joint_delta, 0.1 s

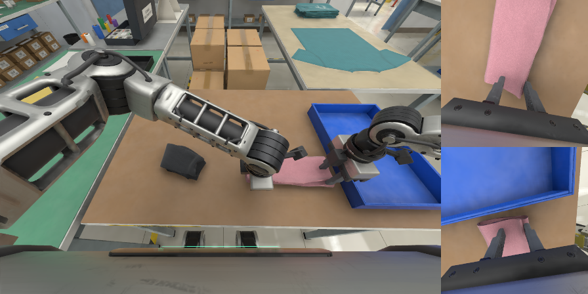R joints 86 83 -108 129 -104 74 -41, 302 -325 833, 0 0 -100, -100 2 0, 40. L joints 84 -3 -106 109 62 -76 27, 301 -107 838, 26 -15 -96, -97 1 -26, 40. Torso joints 385. Base. Head 0 55. Camera 112 0 1247, 57 0 -82, 0 -100 0

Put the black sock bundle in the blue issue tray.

R497520501523493504503500 L506492510530505477529500 B500500500
